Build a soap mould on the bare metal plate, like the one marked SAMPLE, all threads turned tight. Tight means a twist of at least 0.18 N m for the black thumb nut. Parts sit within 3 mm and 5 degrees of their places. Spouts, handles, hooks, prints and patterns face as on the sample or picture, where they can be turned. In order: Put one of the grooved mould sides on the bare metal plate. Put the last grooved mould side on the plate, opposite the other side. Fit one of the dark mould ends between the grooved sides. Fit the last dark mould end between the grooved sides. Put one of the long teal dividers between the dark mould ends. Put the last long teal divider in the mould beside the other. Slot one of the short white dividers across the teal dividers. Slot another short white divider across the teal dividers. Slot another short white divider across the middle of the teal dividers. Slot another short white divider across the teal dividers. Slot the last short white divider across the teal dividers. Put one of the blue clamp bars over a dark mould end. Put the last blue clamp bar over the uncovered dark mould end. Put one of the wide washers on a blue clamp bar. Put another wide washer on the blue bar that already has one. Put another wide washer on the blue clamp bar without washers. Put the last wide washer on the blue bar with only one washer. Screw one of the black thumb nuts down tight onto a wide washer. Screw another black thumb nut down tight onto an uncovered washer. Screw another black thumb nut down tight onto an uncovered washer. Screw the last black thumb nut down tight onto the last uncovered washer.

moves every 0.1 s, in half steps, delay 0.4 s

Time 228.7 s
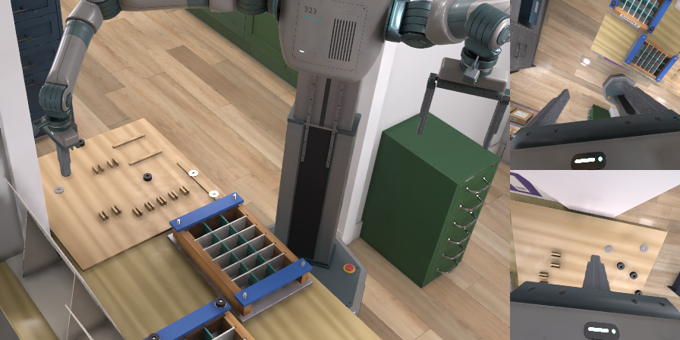C541 R385841633500600500435500576000e408735705 L621722542500600500404500529128e684668598

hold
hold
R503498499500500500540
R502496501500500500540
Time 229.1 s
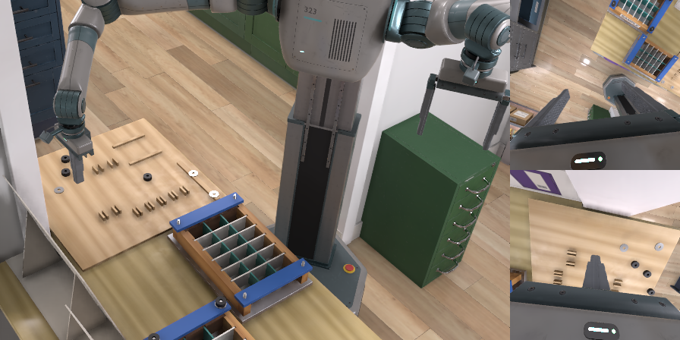C541 R396840625500600500435500576000e408736702 L621722542500600500404500529128e685668598

R503496502500500500531
hold
hold
R501498503
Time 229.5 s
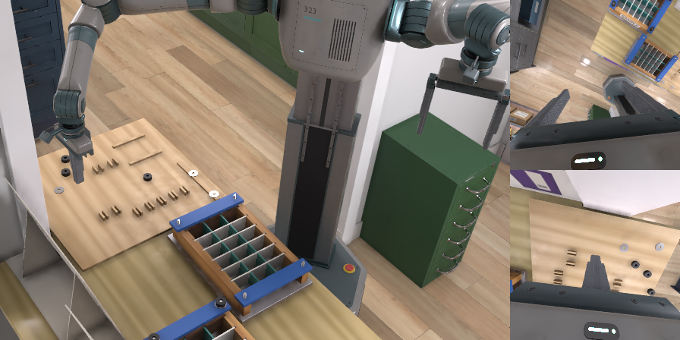C541 R396840625500600500434500575012e408736701 L621722542500600500404500529128e685668598

hold
hold
hold
hold
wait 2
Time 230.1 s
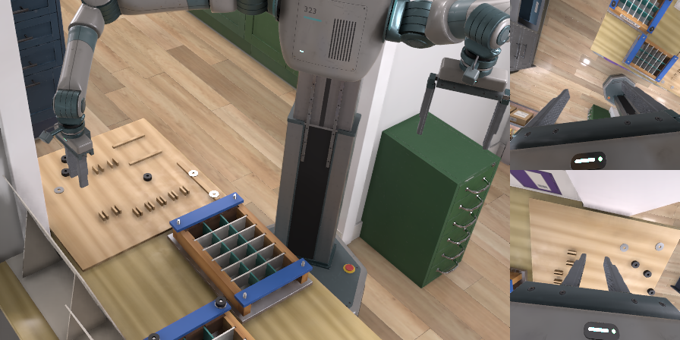C541 R396840625500600500434500575043e408736701 L621722542500600500404500529128e685668598

hold
R483498518500498500500
R460498535499496502500
R423500562499492502500
R399510580499488502500
R401546581500486500500
R418584566500486500500
R449596540500488500500
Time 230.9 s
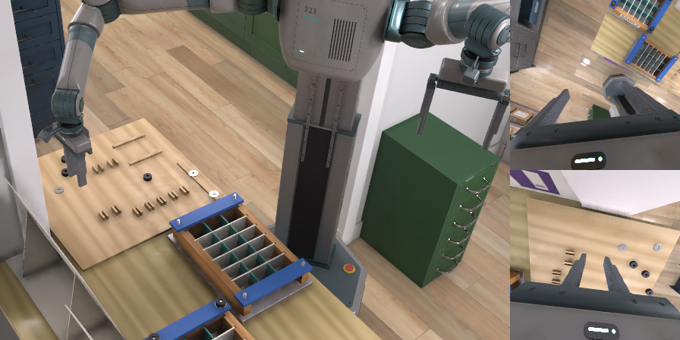C541 R395840626500600500434500575043e408736703 L621722542500600500404500529128e685668598

R475586520
R493554508
hold
R503506502
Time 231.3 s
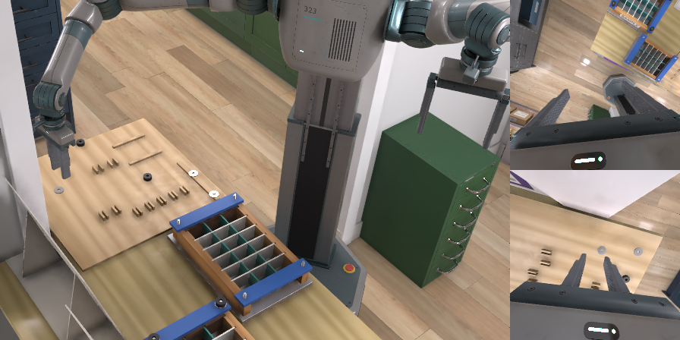C541 R379846638501600500429500570043e408737707 L621721543500600500404500529128e685668598

hold
R502498501499500502500
R502498501
hold
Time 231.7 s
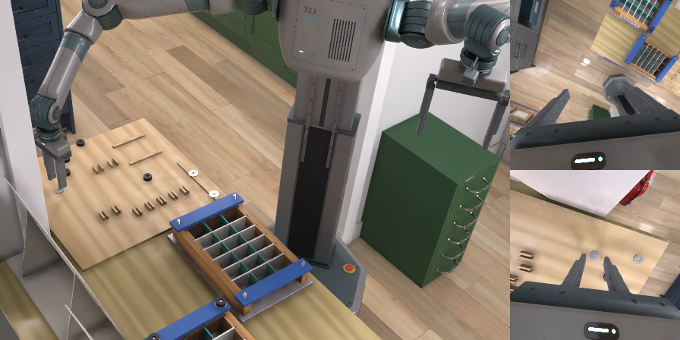C541 R376857641501600500427500568043e409742704 L620722542500600500404500529128e685668598

hold
R503508502
R504518500
R504528500e503514474
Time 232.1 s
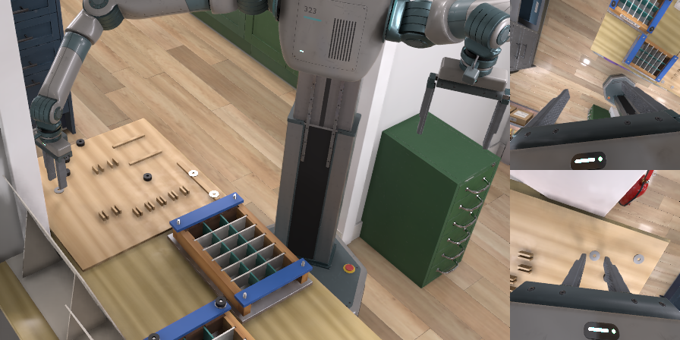C541 R376857641500600500427500568043e409742704 L621721542500600500404500529128e685668598

R503532499
R500530500
R502524501
R503516502
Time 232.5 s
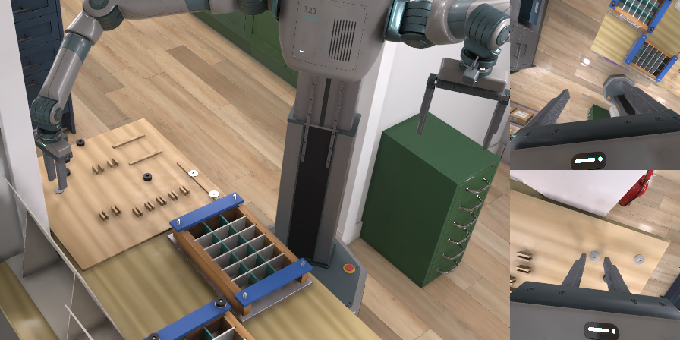C541 R376859641500600500427500568043e409743704 L621722542500600500404500529128e685668598

hold
hold
hold
R502500501500500500460
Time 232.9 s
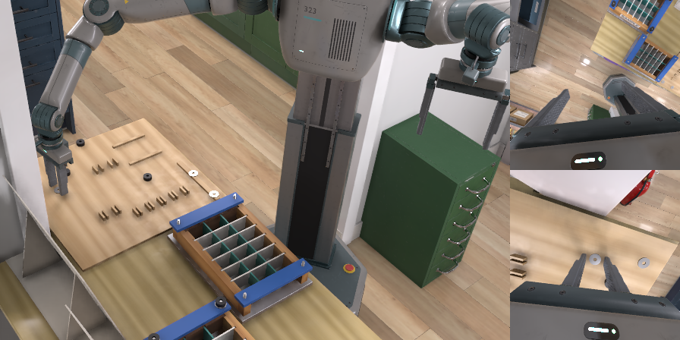C541 R376864641500600500427500568043e410745700 L621722542500600500404500529128e685668598

R502500501500500500460
R502500501500500500465
hold
hold
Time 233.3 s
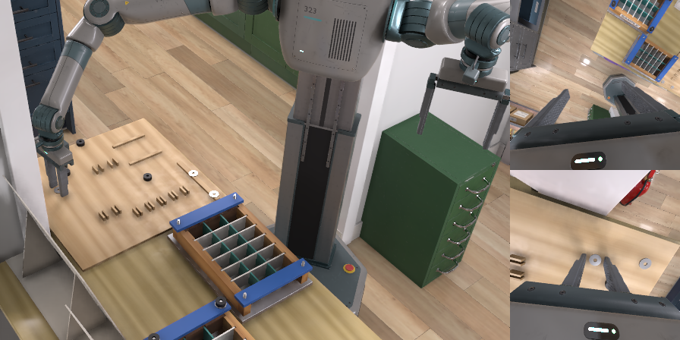C541 R376865641500600500427500568043e410745700 L621722542500600500404500529128e685668598

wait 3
R502482501
R504458500
R510416494
R526386483
R560378459
R593392433
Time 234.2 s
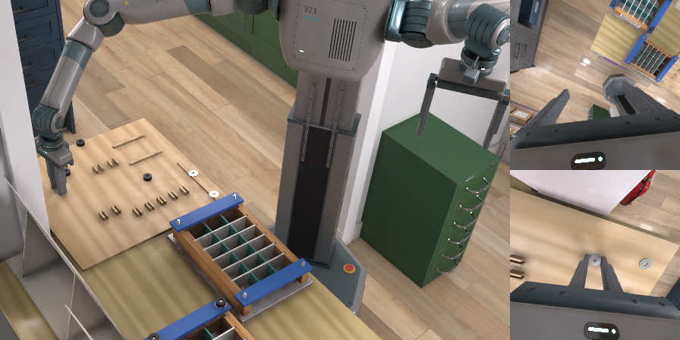C541 R376865641500600500427500568028e410745700 L621722542500600500404500529128e685668598

R622424411
R640452396e502498436
R648472391
R650480390
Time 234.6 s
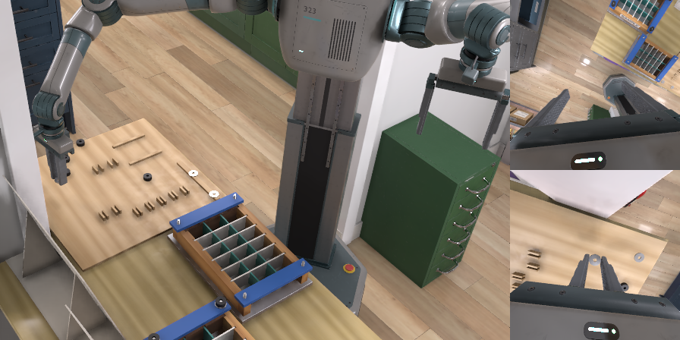C541 R378853639500600500427500568028e408738706 L620722542500600500404500529128e685668598

R650484390
R652486391e521520386
R651486388
R651488388
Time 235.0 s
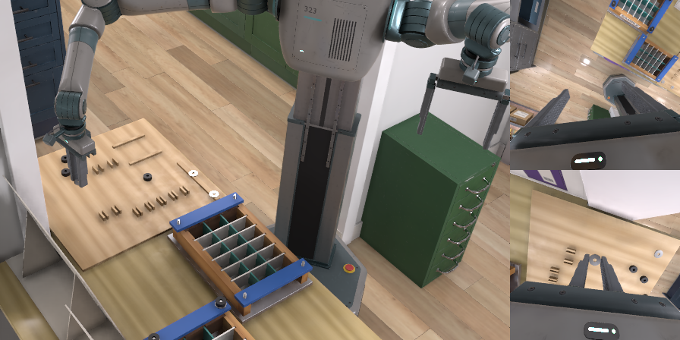C541 R399841623499600500427500568028e408737700 L621722542500600500404500529128e684668598

R651492388
R651494388e555524363
R653494389e565524362
R651494388e576522359
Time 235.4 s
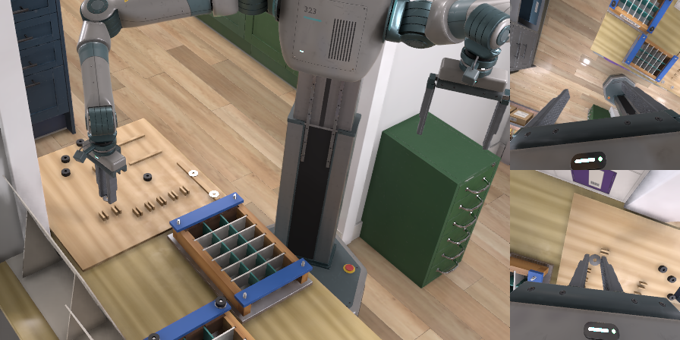C541 R423838605500600500427500568028e411739683 L621722542500600500404500529128e685668598

R652498391e585524362
R651500388e597522362
R651502388e607520365
R651502388
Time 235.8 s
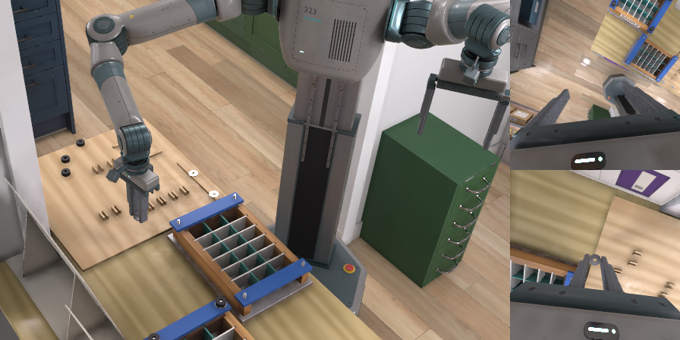C541 R447838587500600500427500568028e418743663 L621722542500600500404500529128e685668598

R650504390
R650504390
R650506390e654516387
R646508392
